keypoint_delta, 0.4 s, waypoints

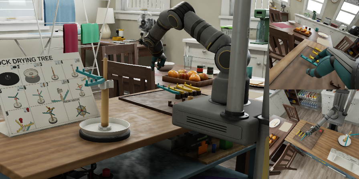R 111 328 2012, -27 89 36, 78 -1 62, 14, tips 13 21 105, 13 59 105, 5 37 62. Base. Camera 495, 0 21 98, 100 -2 0

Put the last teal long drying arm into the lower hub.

R572596582498498500490499495t500502500i500499500m500499500 B500500500
